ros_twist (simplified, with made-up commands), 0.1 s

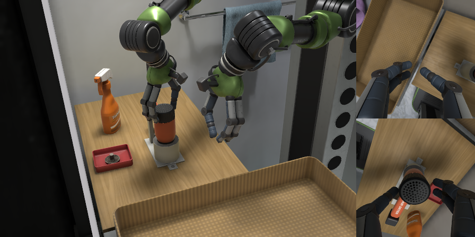R 521 107 157, 5 3 -100, 86 51 6, 71, tips 0 -45 145, 12 43 146, -12 44 147. L 465 329 197, 25 23 -94, 29 -95 -15, 17, tips 0 18 145, 12 -16 147, -12 -17 147. Base. Camera 805 982 677, -30 -81 -51, -93 38 -5

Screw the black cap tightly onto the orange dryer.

right_twist: {linear: {x: 0.002, y: 0.001, z: -0.006}, angular: {x: -0.07, y: 0.01, z: 1.88}}
right_gripper: {position: 0.071}
right_thumb: {thumb_x: 0.000, thumb_y: 0.000, thumb_z: 0.000}
right_index: {index_x: 0.000, index_y: 0.000, index_z: 0.000}
right_middle: {middle_x: 0.000, middle_y: 0.000, middle_z: 0.000}
left_twist: {linear: {x: 0.000, y: 0.000, z: 0.000}, angular: {x: 0.00, y: 0.00, z: 0.00}}
left_gripper: {position: 0.017}
left_thumb: {thumb_x: 0.000, thumb_y: 0.000, thumb_z: 0.000}
left_index: {index_x: 0.000, index_y: 0.000, index_z: 0.000}
left_middle: {middle_x: 0.000, middle_y: 0.000, middle_z: 0.000}
cmd_vel: {linear: {x: 0.000, y: 0.000}, angular: {z: 0.00}}
